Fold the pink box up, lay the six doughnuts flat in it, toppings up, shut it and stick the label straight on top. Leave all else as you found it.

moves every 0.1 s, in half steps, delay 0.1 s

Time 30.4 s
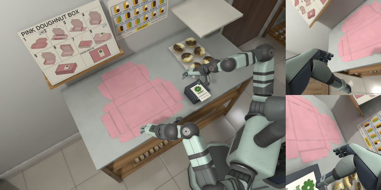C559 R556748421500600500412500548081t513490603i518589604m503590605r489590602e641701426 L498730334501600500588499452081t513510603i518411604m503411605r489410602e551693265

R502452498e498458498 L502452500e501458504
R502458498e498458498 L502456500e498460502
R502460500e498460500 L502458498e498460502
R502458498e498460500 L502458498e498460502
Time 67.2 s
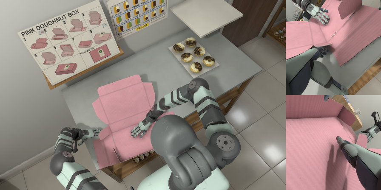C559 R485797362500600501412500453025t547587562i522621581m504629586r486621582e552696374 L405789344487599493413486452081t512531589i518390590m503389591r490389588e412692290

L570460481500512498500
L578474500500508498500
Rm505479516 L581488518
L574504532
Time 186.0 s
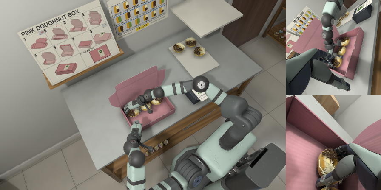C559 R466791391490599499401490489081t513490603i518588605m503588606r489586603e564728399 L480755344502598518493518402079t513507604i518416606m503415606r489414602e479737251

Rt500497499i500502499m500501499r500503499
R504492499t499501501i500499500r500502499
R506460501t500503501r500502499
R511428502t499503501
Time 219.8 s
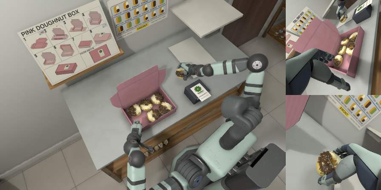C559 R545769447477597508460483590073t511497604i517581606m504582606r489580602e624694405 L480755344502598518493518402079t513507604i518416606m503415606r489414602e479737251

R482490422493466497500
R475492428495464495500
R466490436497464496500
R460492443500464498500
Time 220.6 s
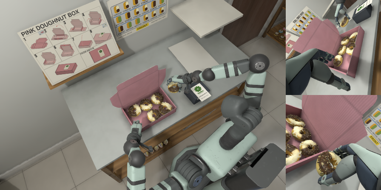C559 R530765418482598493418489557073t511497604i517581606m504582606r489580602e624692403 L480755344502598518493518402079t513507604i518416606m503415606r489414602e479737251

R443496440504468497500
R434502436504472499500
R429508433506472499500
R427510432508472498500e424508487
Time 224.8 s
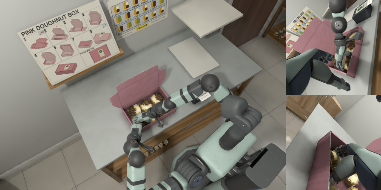C559 R481790370490599499401490492081t513485602i518592603m503593604r489591602e570707388 L480755344502598518493518402079t513507604i518416606m503415606r489414602e479737251

R512426500m500499500
R512422500
R522434510500506502500t500501500e535470503
R542452524501514504500
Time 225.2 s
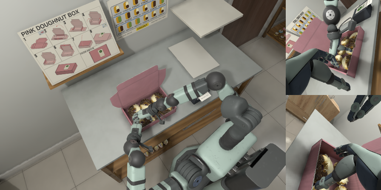C559 R482776370490599499401490492081t513487602i518591603m504592604r489591601e575700386 L480755344501598518493518402079t513507604i518416606m503415606r489414602e479737251

R561470536500522508500
R574480544500526510500
R580486549500528510500
R580488551502530510500
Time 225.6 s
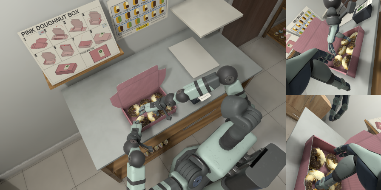C559 R494769377484599501401484507081t513488602i518591603m504592604r489592601e588693389 L480755344502598518493518402079t513507604i518416606m503415606r489414602e479737251

R563492538501524506500
R530496516
R507500505500502500500
hold
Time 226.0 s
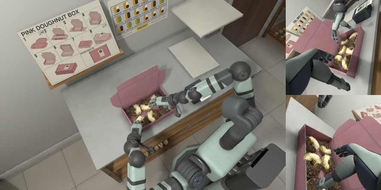C559 R506767385480598505405479522081t513488602i518591603m504592604r489592601e599689390 L480755344501598518493518402079t513507604i518416606m503415606r489414602e479737251

hold
R504496499 L504496499
R504488499e498494502 L504488499e500490500
R502480500e496482503 L504478499e500480500
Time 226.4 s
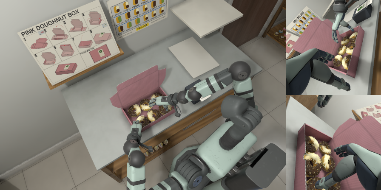C559 R506767385480598505405479522081t513488602i518591603m504592604r489592601e599689390 L480755344502598518493518402079t513507604i518416606m503415606r489414602e479737251

R502470500e496472501 L504470499e500470500
R502462498e498464500 L502464500e500464500
R502452498e500460500 L502454500e500456502
R504448499e502458500 L504448501e499452504
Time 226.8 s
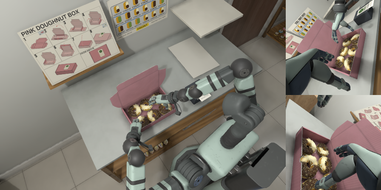C559 R506761385480598505405479522081t513488602i518591603m504592604r489592601e599683390 L480749344502598518493518402079t513507604i518416606m503415606r489414602e479731251

R504452501e502458500 L504450501e498454502
R502458502e498460500 L502456500e500458500
R502460500e496460501 L502460500e500460500
R502458500e496460501 L502458500e500460500
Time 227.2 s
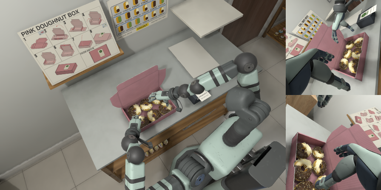C559 R506749385480598505405479522081t513488602i518591603m504592604r489592601e600671390 L480737344502598518493518402079t513507604i518416606m503415606r489414602e479718251

R504456499e498460500 L504456499e500458500
R504456499e498460500 L504456499e500458502
R504460499e496460501 L504458499e498460500
R502458500e496460501 L502458500e500460500
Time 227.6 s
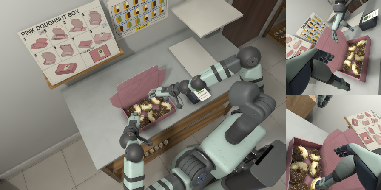C559 R506741385480598505405479522081t513488602i518591603m504592604r489592601e600664390 L480729344502598518493518402079t513507604i518416606m503415606r489414602e480711251

R502458500e498460500 L502458500e500458500
R502460500e498460500 L504458501e500460500
R504460499e498460500 L504458501e498460502
R504458499e498460500 L504458499e500460500
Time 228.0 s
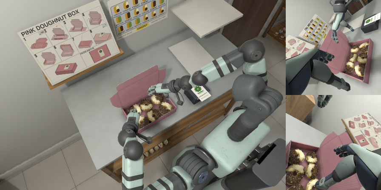C559 R506732385480598505405479522081t513488602i518591603m504592604r489592601e600655390 L480720344502598518493518402079t513507604i518416606m503415606r489414602e479702251

R504458501e498460500 L502460500e500460500
R502456502e498460500 L502458500e500460500
R502456500e498460500 L504456499e500458500
R504460499e496462501 L504458499e500460500
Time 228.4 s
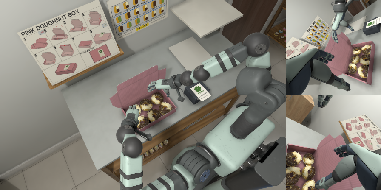C559 R506722385480598505405479522081t513488602i518591603m504592604r489592601e600643390 L480709344502598518493518402079t513507604i518416606m503415606r489414602e480691251

R504462499e496462501 L504460499e498462500
R504460499e496462501 L504460499e500462500
R502462500e494462501 L504464501e500462500
R502472500e491464504 L502472502e500466498
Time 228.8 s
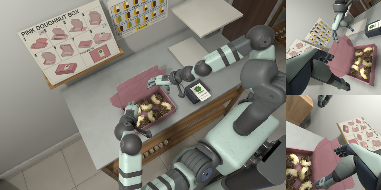C559 R506714385480598505405479522081t513488602i518591603m504592604r489592601e600637390 L480702344502598518493518402079t513507604i518416606m503415606r489414602e479684251

R504482499e493476504 L502482500e500478498
R504492499 L504490499
L504496499
hold
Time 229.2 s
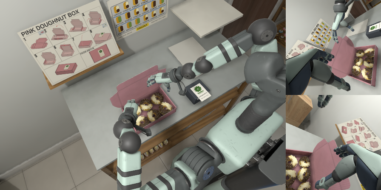C559 R506710385480598505405479522081t513488602i518591603m504592604r489592601e599632391 L480698344502598518493518402079t513507604i518416606m503415606r489414602e479680251

hold
hold
hold
B499506495
B497518485
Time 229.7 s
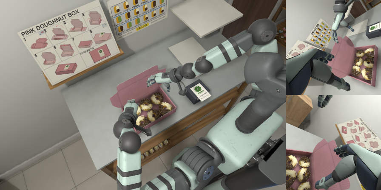C559 R506710385480598505405479522081t513488602i518591603m504592604r489592601e599632390 L480698344502598518493518402079t513507604i518416606m503415606r489414602e479680251

B495531474
B494541467
B493547462
B493549461
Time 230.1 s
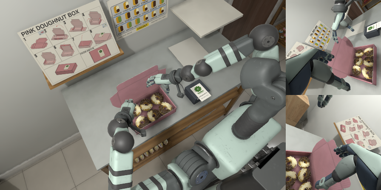C559 R504710383480598506407479529081t513488602i518591603m504592604r489592601e596632381 L475697343502598517486517403079t513507604i518416606m503415606r489414602e468680250

B493546463
B495539468
B496528475
B498516486
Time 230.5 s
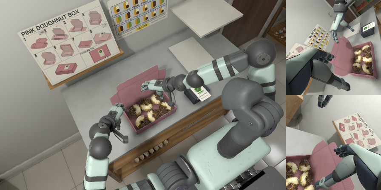C559 R497710376481598509410480539081t513488602i518591603m504592604r489592601e591632365 L464698340505598517475518405079t513507604i518416606m503415606r489414602e448679249

hold
hold
hold
hold
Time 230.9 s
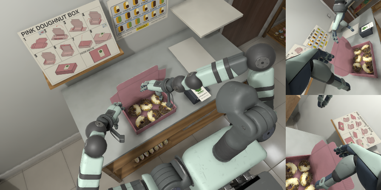C559 R497710376481598509411479541081t513488602i518591603m504592604r489592601e590632362 L463698341505598517472518405079t513507604i518416606m503415606r489414602e443679250

hold
hold
hold
hold
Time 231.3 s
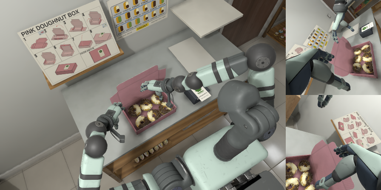C559 R497710375481598509411479541081t513488602i518591603m504592604r489592601e589632362 L463698340505598517473518406079t513507604i518416606m503415606r489414602e444680250

hold
hold
hold
hold
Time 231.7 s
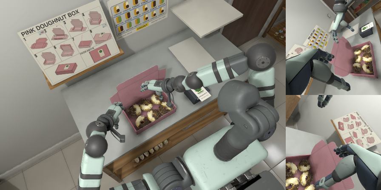C559 R497710376481598509411479541081t513488602i518591603m504592604r489592601e589632362 L463698341505598517473518405079t513507604i518416606m503415606r489414602e444679250

hold
R525516521490504510500i500498501m500499501r500498501 L495522503503494485500t500499500r500502500
R548534543477508519500t500503502i500495502m500496501r500495501 L487546507504488471500t500495500i500502499m500503499r500505500
R558542553474510522500t500507502i500492502m500492501r500492500 L486554511505484466500t500492500i500505499m500507499r500508500
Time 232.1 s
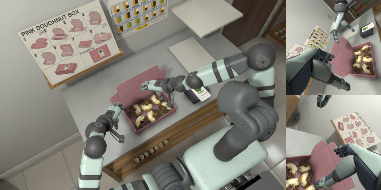C559 R499711377479597506412478543081t513488602i518591603m504591604r489591602e592633365 L462700341509598518475520405078t513506605i518416606m503415606r489414602e443682249

R558542555474510524500t500510502i500490501m500490500r500490500 L486554511505484466500t500490500i500508499m500510500r500510500
R555542550474510524500t500509501i500490500m500489500r500490500 L485554505505486466500t500490500m500511500r500511500
R555540548474510524500t500509500i500491500m500489500r500489500 L484552503507486466500t500489500i500506499m500511500r500511500
R555540548474510522500t500509500i500490500m500489500r500489500 L483554506507484466500t500496500i500508500m500505500r500505500e513534473
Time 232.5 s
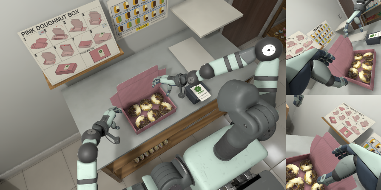C559 R510720389462592490420473554070t513497604i517579605m504580605r489580602e609645382 L459712343532592524492527404058t513495605i517424605m503425605r489426602e444695244

R555542550474510522500t500510500i500490500m500489500r500490500 L483554508506484468500t500497500i500506500m500505500r500504500e514524479
R553542550474510524500t500506500i500495500m500495500r500495500 L485556507506486468500t500497500i500505500
R553542550474510524500t500505500i500496500m500496500r500497500 L486554509505486466500t500496500i500502500m500501500
R553542550474510522500t500505500 L485556507505484466500t501484497i500509499m500505499
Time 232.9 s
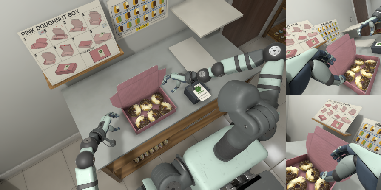C559 R522730401443578475431472567047t513508604i517568605m504568605r489567602e630668391 L455725346553578533513531406043t513489605i517432605m504433605r489433602e448703238

R553540548474510522500i500498500m500499500 L485554507505484466500t500499500i500502500m500501500
R553540548476512523500t500516498i500491499m500495499 L485556505505486466500
R553542548476512523500t500501500i500499500m500499500 L485556507507486466500
R551542549474510524500 L486554509507484466500
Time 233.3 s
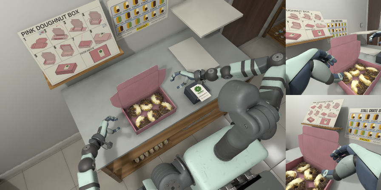C559 R532738410430564467441474576037t513515604i517564605m504565605r489567602e638679391 L452736347566563541530529409036t513484604i517436605m504435605r489433602e448704238

R545540550474510522500 L484552511505484466500
R529530549474510522500i500502500 L476538523505484466500e464452571
R508516547474510524500 L471522539505484466500
R485504544474510524500 L469506558507484466500e464478610
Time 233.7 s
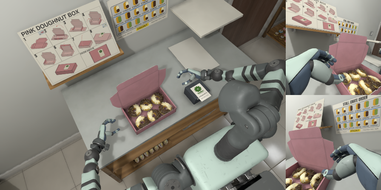C559 R541746421418544462451481585039t513513604i517565605m504565605r489567602e641690391 L448746351574543552547522415039t513487605i517435605m504434605r489433602e443699246

R468494543474510522500 L466490572509484465500
R462490543476512521500 L465486577509484465500
R462488543476512523500 L467484576507486466500
R464490542474510524500 L466486574507484466500
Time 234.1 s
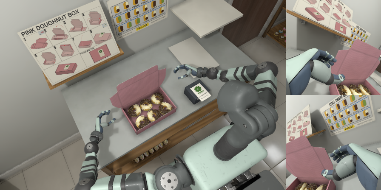C559 R535745432410521463460490591040t513513604i517566605m504565605r489567602e633699395 L441746367576521562561512421040t513487605i517435605m504434605r489433602e437698268

R465490540476510521500 L468488570506484468500
R478494523486508513500 L480494543504490479500
L494496511
R503498495500500500500 L501496496
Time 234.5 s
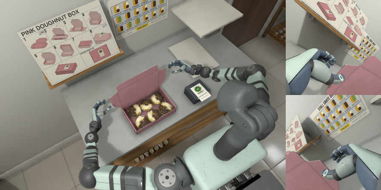C559 R528743440406502467467500594040t513513604i517566605m504565605r489567602e625706398 L434744382572502569569500428040t513487605i517435605m504434605r489433602e438704281

hold
hold
hold
hold
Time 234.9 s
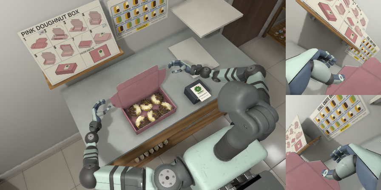C559 R528743440406502467467500594040t513513604i517566605m504565605r489567602e625706398 L434744381572501569570500428040t513487605i517435605m504434605r489433602e438704281

hold
R500498498
hold
hold
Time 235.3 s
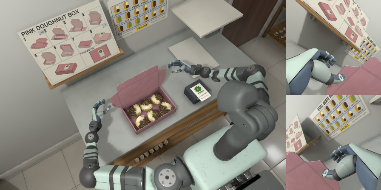C559 R528743440406502467467500594040t513513604i517566605m504565605r489567602e625706398 L434744381572502569569500428040t513487605i517435605m504434605r489433602e438704281

hold
R482500492t500504500i500497500m500497500r500496500 L517498515t500497500i500503500m500503500r500504500
R464500485t500505500i500495500m500495500r500495500 L533498530t500495500i500505500m500505500r500505500
R456500485r500495500 L538500535500498500500m500505500r500505500
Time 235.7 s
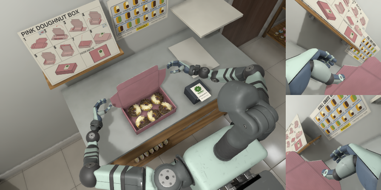C559 R525743439406502467467500594037t513514604i517564605m504564605r489564602e624706398 L436744383572501570570500428037t513485605i517436605m504436605r489435602e438704282

R458498486500502500500t500504500i500495500m500495500r500495500 L535500532t500495500i500504500m500505500r500505500
R476498491t500504500i500495500m500495500r500495500 L522498518t500495500i500504500m500505500r500505500
Rt500504500i500495500m500495500r500495500 Lt500495500i500504500m500505500r500505500
Rt500504500i500495500m500495500r500495500 Lt500495500i500504500m500505500r500505500
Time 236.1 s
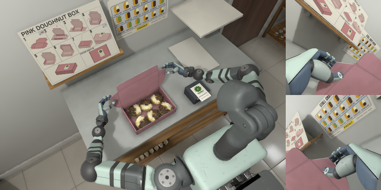C559 R517743437405502468468500595026t513519604i517558605m504557605r489558602e618706399 L442744389571501570570500429025t513479605i517442605m504443605r489442602e438704287

Rt499504500i500495500m500495500r500495500 Lt500495500i500504500m500505500r500505500
R502498498t499504500i500495500m500495500r500495500 L502498500t500495500i500504500m500505500r500505500
Rt500504500i500495500m500495500r500495500 Lt500495500i500505500m500505500r500505500
Rt500504500i500495500m500495500r500495500 Lt500494500i500505500m500505500r500505500
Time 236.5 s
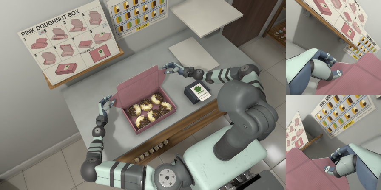C559 R518743437405502468468500595015t512524604i517552605m504551605r489552602e618706399 L442744389571501570570500429013t513474605i517447605m504449605r489448602e438704287

Rt500505500i500495500m500495500r500495500 Lt500494500i500505500m500505500r500505500
R504496497t500505500i500495500m500495500r500494500 Lt500494500i500505500m500505500r500505500
Rt500505500i500494500m500495500r500494500 Lt500494500i500505500m500505500r500505500
Rt500505500 Li500505500m500504500r500505500
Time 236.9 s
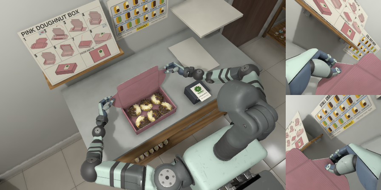C559 R518743437405502468468500595002t513530605i517545606m504544605r489544603e619706399 L442744389571502570570500429000t513467605i517454606m504455606r489454603e438704287

Rt500505500 Lt500495498i500501499m500501499r500502499
Rt500504499i500497499 Lt501490496i500503498m500502498r501503499
Rt501509496i500494497m500498498r501497499 Lt501484493i500505497m500504497r501503499
R502498498t501514494i499492496m500496497r501496498 Lt501484493i500507497r501503499
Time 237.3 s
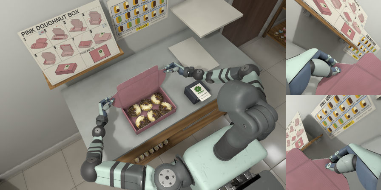C559 R518743437405502468468500595000t513531605i518543606m504543606r489543603e619706399 L442744389571502570570500429000t513466605i517455605m503455605r489455603e438704287

Lt501485494r501504498
Rt501514495i499492497
Rr500498499
Lr500503499
hold
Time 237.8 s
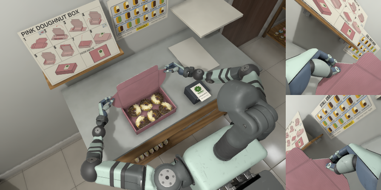C559 R518743437405502468468500595000t513532604i517542605m504543605r489543602e619706399 L442744389571502570570500429000t513465604i518455605m503455605r490455603e438704287

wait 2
R506498489500514500500 L508498490500484500500
R510498480500530500500 L515498483500470500500
R513498473500536500500 L520498477500464500500
R511498473500534500500 L520500479500464500500i499506498r501504498
